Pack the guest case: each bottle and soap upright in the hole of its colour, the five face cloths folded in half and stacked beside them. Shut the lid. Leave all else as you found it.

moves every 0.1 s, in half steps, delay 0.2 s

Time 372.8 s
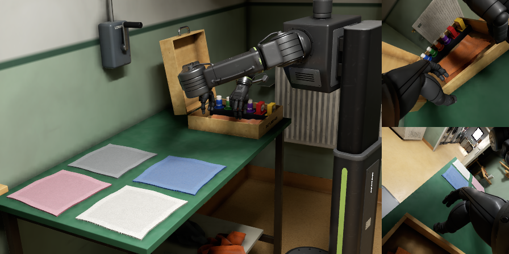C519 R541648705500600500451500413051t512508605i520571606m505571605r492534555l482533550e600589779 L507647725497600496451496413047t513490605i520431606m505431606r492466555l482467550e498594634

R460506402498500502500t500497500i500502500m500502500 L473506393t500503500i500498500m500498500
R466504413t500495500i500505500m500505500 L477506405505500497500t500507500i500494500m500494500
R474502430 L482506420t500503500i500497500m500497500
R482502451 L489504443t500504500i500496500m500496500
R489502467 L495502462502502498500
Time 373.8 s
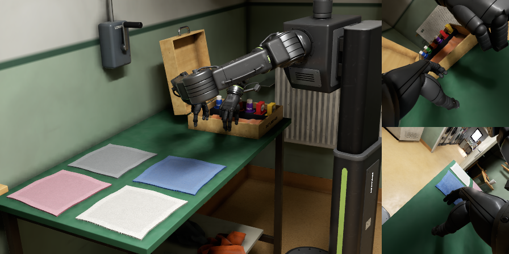C519 R531649682499600499451499413065t512501605i520578606m506578605r492534555l482533550e583593763 L501649699501600502450502413066t513500605i520422606m505422606r492466555l482467550e502591609

hold
hold
L504498501
R505500503 L505498503
hold
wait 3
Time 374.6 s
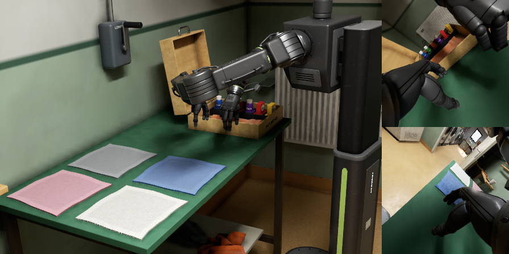C519 R531649682499600499451499413065t512501605i520578606m506578605r492534555l482533550e584593763 L501649700501600502450502413066t513500605i520422606m505422606r492466555l482467550e502591609

B500502500
B498509500
R502498500 B496519500
B494529500
L498500492 B493539501
B491547501
